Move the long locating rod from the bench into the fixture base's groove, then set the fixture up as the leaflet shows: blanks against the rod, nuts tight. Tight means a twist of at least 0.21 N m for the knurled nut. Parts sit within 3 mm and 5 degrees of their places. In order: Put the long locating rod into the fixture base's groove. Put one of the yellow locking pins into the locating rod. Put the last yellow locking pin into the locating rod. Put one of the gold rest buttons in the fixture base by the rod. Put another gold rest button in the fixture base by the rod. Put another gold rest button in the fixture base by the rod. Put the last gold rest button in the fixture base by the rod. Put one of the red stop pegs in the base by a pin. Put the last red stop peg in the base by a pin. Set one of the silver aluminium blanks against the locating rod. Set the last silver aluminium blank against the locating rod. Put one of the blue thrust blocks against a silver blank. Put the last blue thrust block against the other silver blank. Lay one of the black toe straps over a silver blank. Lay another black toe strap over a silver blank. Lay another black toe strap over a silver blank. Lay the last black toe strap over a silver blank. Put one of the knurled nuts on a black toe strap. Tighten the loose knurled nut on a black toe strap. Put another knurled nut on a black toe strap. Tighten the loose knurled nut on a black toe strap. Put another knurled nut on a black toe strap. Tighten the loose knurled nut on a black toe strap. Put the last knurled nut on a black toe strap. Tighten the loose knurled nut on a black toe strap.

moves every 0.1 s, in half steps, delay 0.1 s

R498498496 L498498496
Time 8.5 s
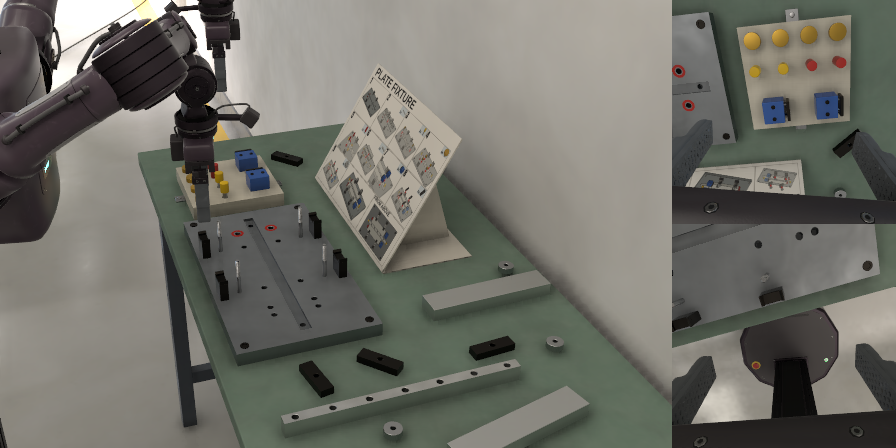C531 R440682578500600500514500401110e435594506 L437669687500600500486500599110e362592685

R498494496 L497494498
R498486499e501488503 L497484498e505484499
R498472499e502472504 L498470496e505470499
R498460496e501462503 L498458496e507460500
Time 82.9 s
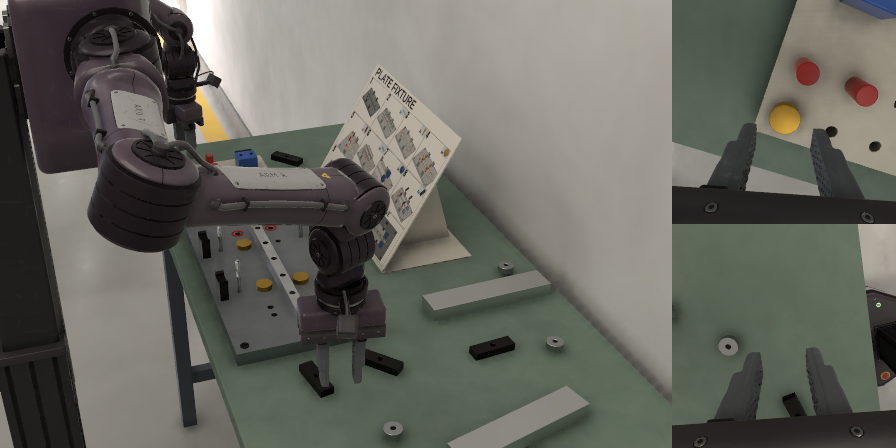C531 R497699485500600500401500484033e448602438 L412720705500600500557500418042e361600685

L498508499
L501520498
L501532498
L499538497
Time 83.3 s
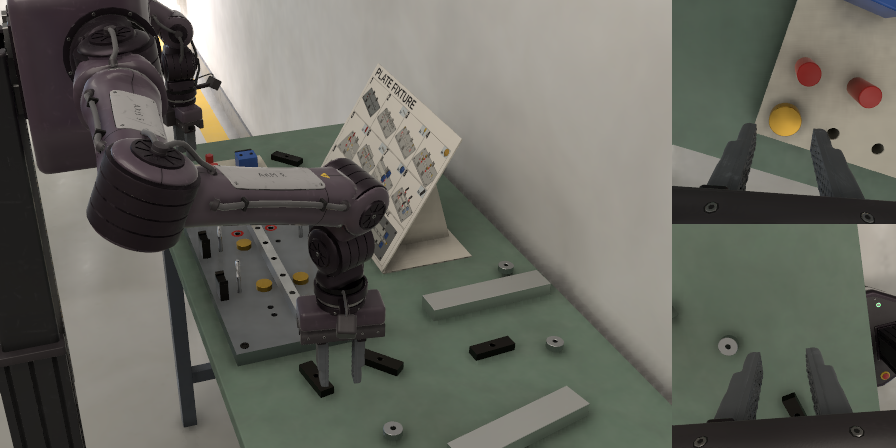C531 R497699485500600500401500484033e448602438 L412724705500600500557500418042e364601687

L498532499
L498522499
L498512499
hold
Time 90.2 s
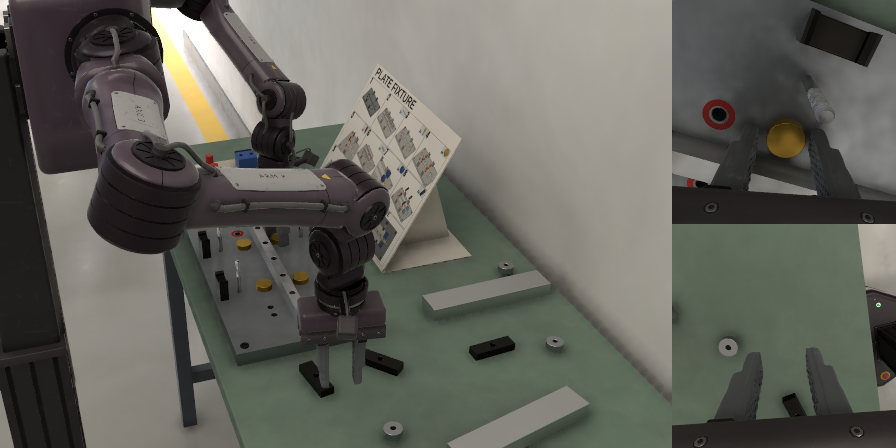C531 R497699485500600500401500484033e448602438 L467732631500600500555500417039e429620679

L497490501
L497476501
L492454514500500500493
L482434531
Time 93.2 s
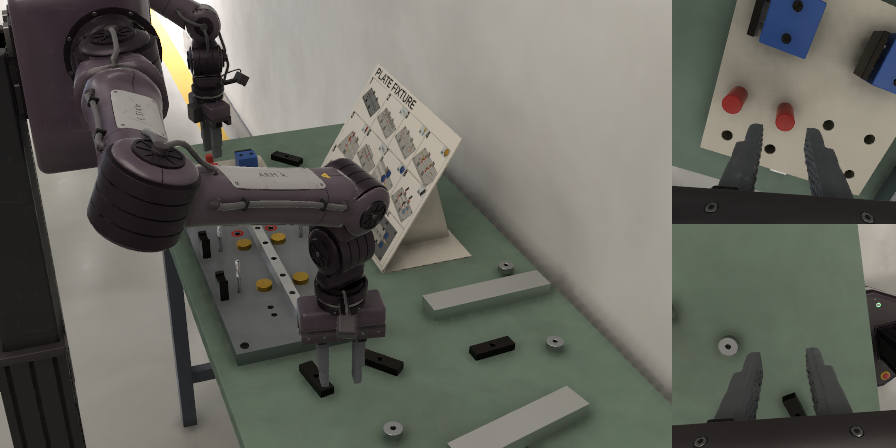C531 R497699485500600500401500484033e448602438 L428716697500600500557501418032e370601689

L501524498
L501536498
L500540500498500499500
L498536499
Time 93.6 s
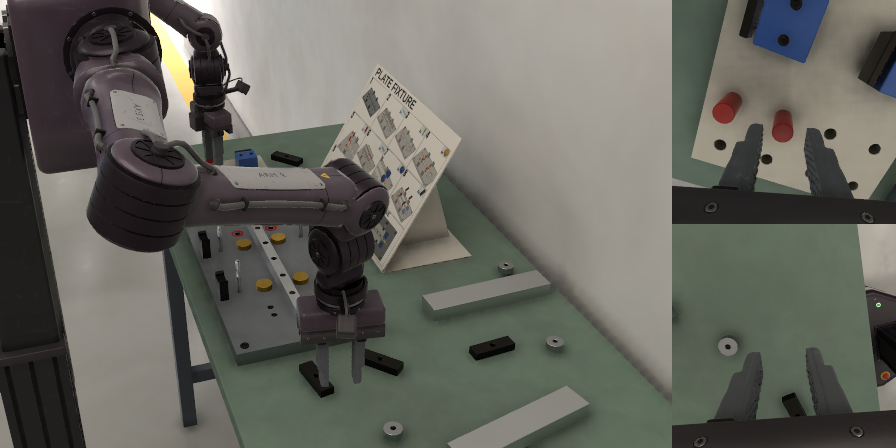C531 R497699485500600500401500484033e448602438 L428722697500600500556500417032e373602690

L497526498
L498514499
hold
L498498499
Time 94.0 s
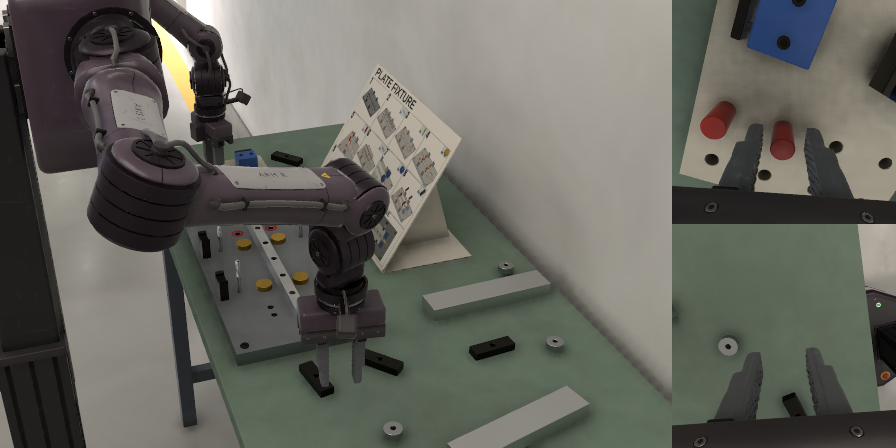C531 R497699485500600500401500484033e448602438 L428728697500600500556500417032e377604691

L498498499500500500468
L498498499
hold
hold
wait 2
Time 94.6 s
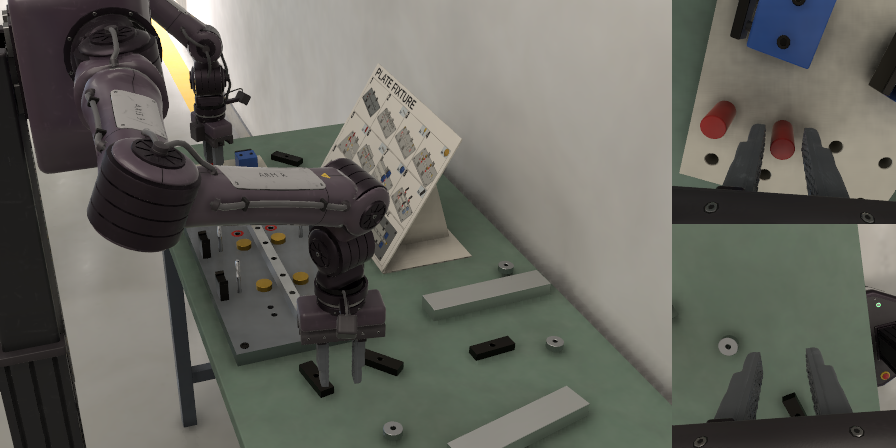C531 R497699485500600500401500484033e448602438 L428727697500600500556500417018e377604691

hold
hold
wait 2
L498482499
L499462497
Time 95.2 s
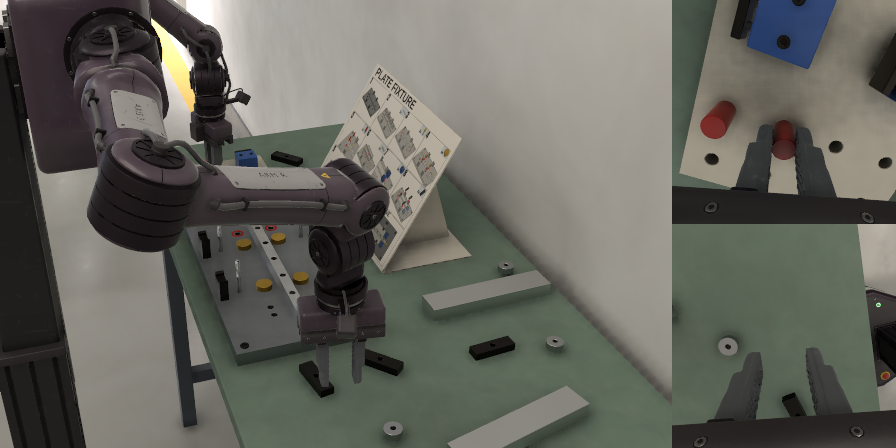C531 R497699485500600500401500484033e448602438 L428726697500600500556500417017e376603690

L502438489
L504426477
L513450443
L525484412500498500500
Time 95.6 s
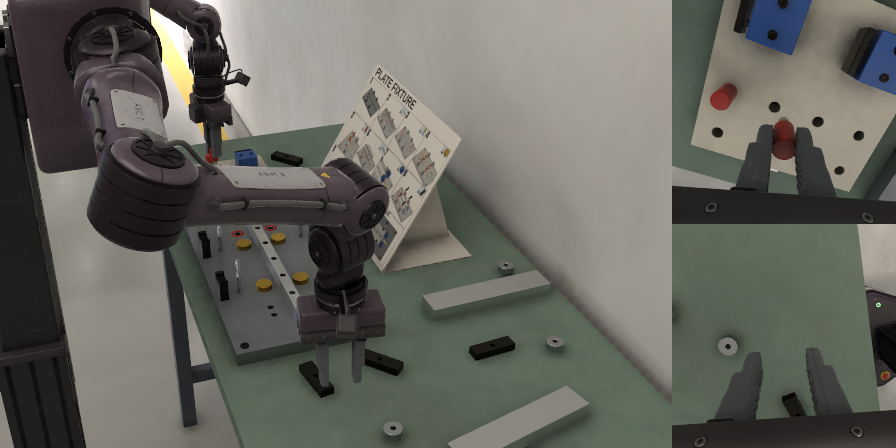C531 R497699485500600500401500484033e448602438 L430714691500600500557499418017e369601689

L530502399
L531504397500498500500
L529502396500496500500e559510514
L527502397e571512510
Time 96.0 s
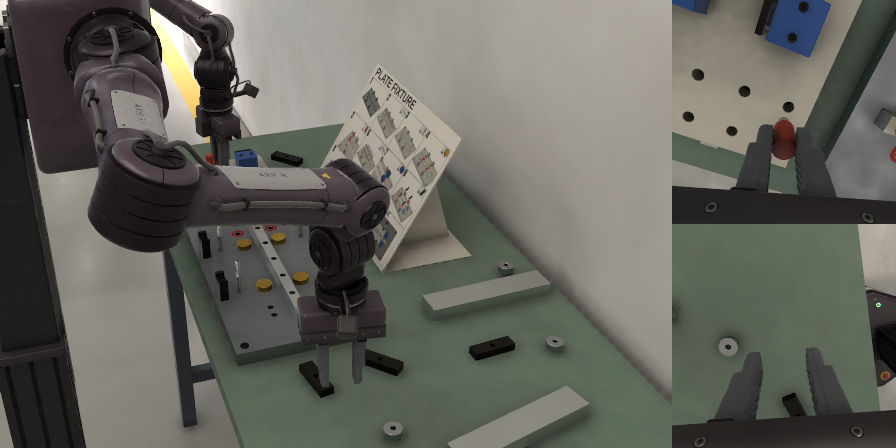C531 R497699485500600500401500484033e448602438 L437714669500600500558500419017e379603691

L528502398500498500500e584514508
L527504397498498499500e591518501
L527504400498498499500
L524506409500498500500
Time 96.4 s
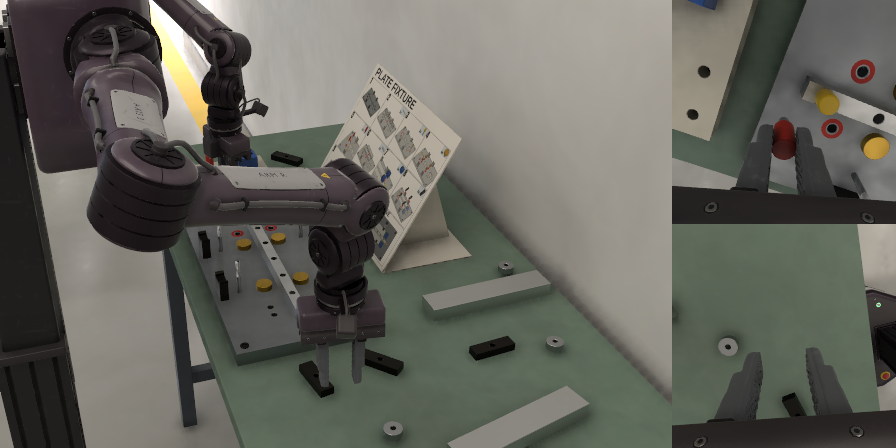C531 R497699485500600500401500484033e448602438 L442715649500600500560500420017e393606692

L517512436500498500500
L508520467
L502514489
hold
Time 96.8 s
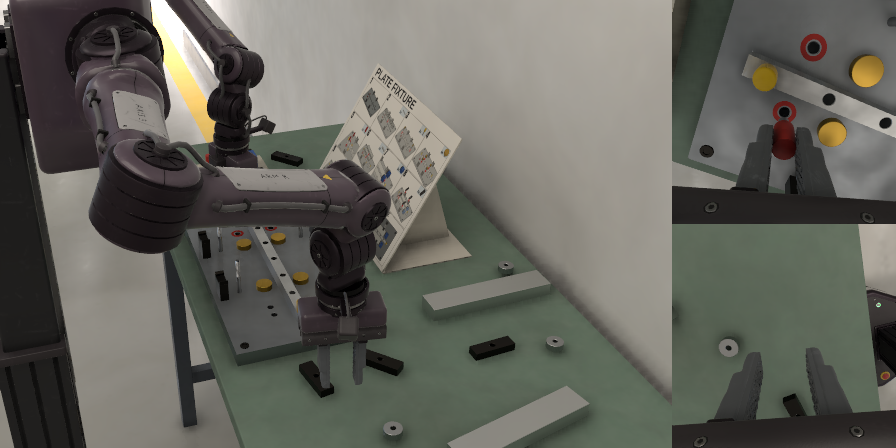C531 R497700485500600500401500484033e448602438 L446719637500600500560500420017e408611690

hold
hold
hold
hold
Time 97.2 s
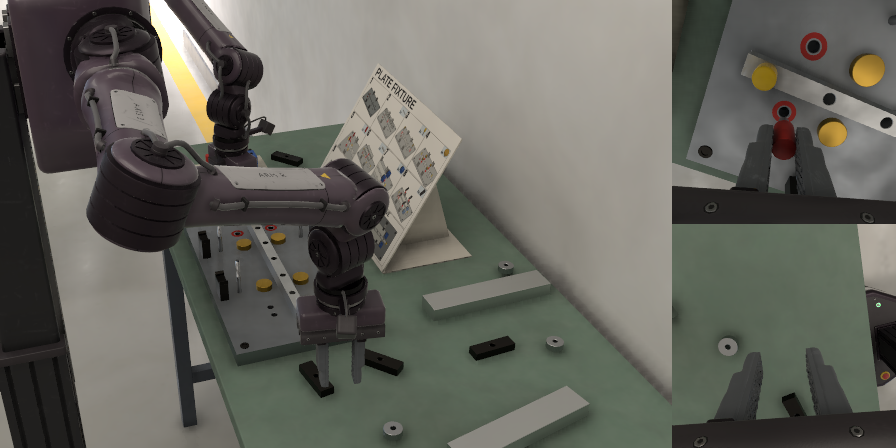C531 R497699485500600500401500484033e448602438 L446719637500600500560500420017e408611690

hold
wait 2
L498506503
L499514502
L497516501
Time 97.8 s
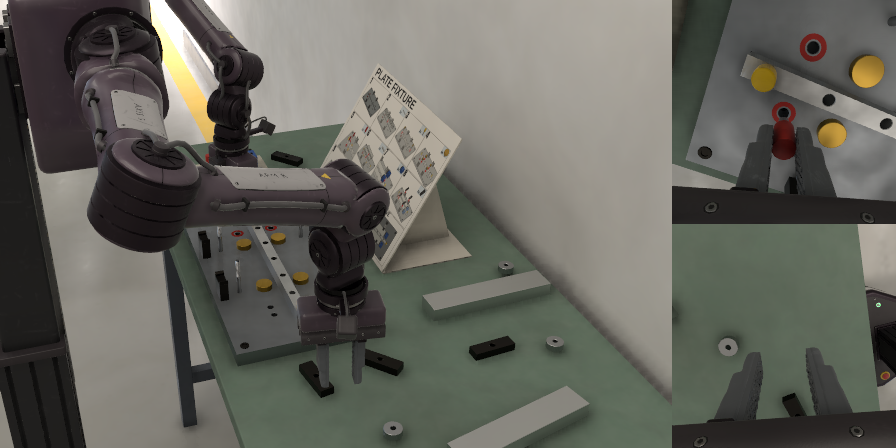C531 R497699485500600500401500484033e448601438 L446719638500600500560500420017e408611689

L497516501
L497518501
L498522499
L498528499
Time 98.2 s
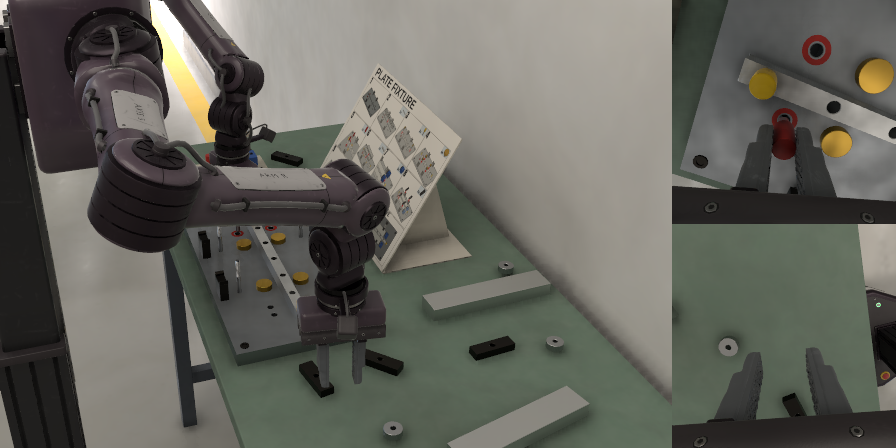C531 R497699485500600500401500484033e448601438 L446724638500600500560500420017e410614689

L497532501
L497520501e512506496
hold
hold
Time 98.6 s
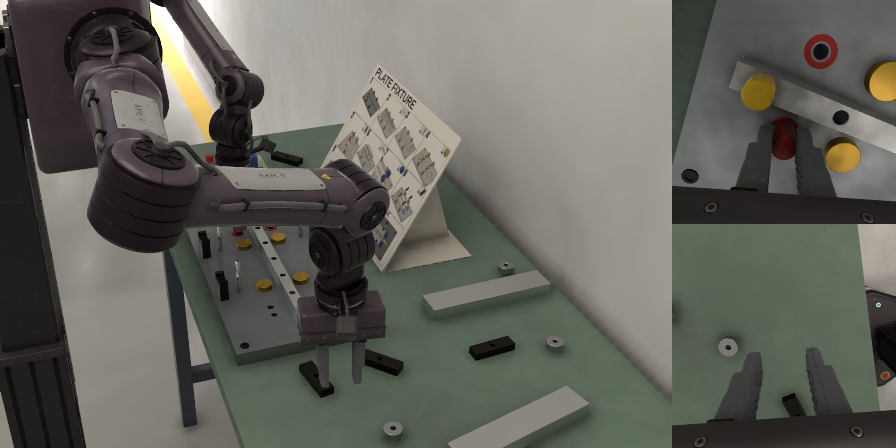C531 R497700485500600500401500484033e448602438 L446729638500600500560500420017e411615688

hold
L497502501500500500511
hold
hold
hold
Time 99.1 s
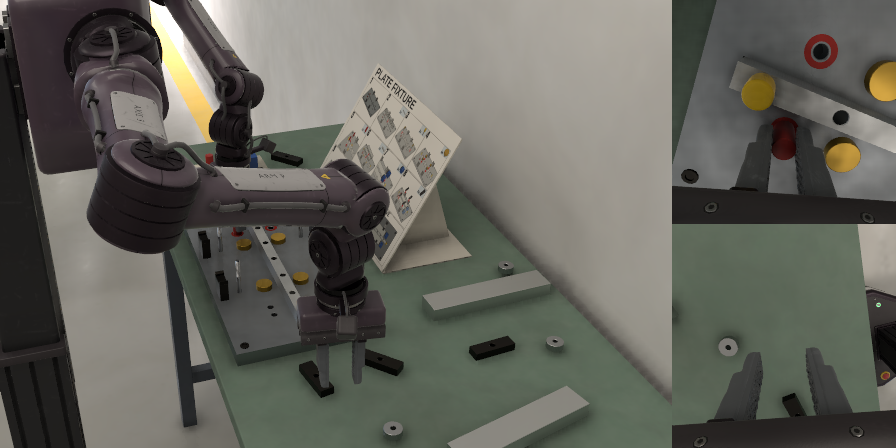C531 R497700485500600500401500484033e448602438 L446729638500600500560500420028e411615688

L497490501
L497476501
L496460511500500500504
L488444532
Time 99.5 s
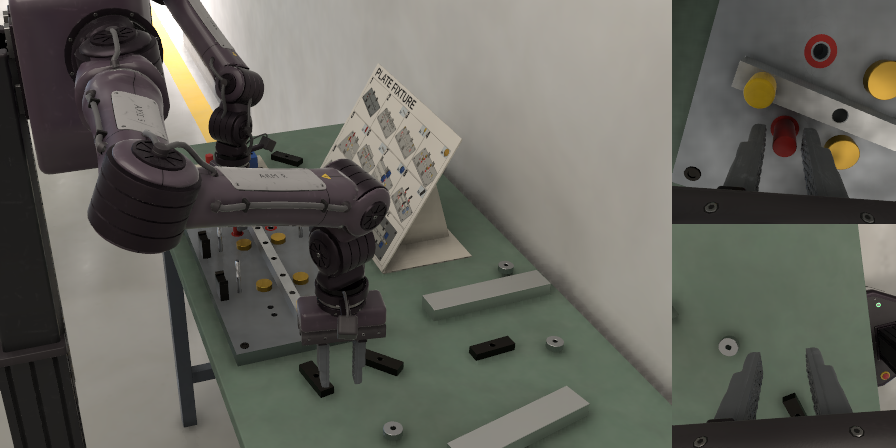C531 R497699485500600500401500484033e448602438 L446727638500600500560500420028e411614688

L479448558
L471472583500502500500
L468490597
L465494601500502500500
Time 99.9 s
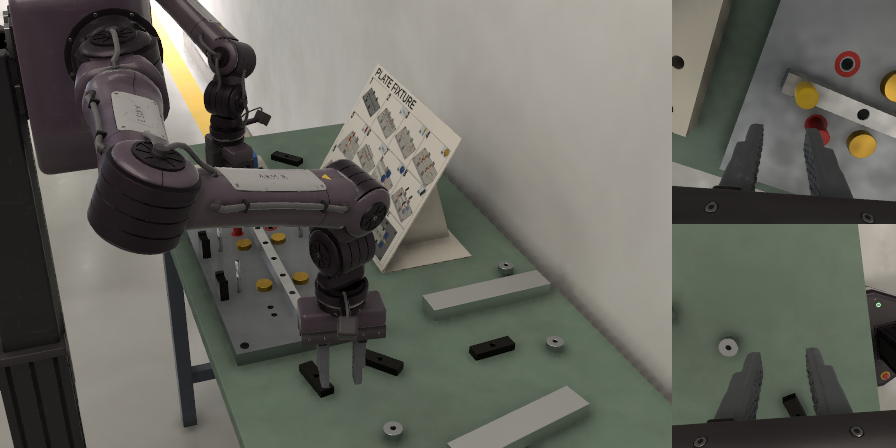C531 R497700485500600500401500484033e448602438 L442717652500600500560500420032e391606692

L466494599
L466492599500502500500
L468492597
L468492597500502500500
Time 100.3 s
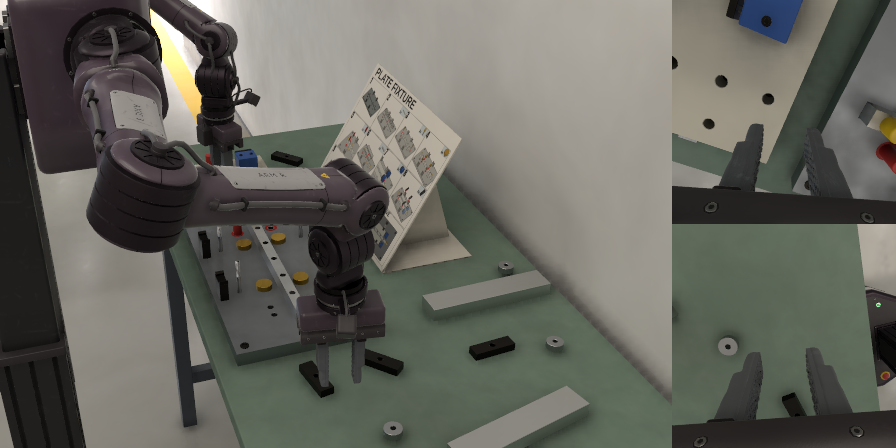C531 R497699485500600500401500484033e448602438 L435716674500600500559500419032e375603690

L468492597
L466492599500502500500
L468494597
L471494592502502501500
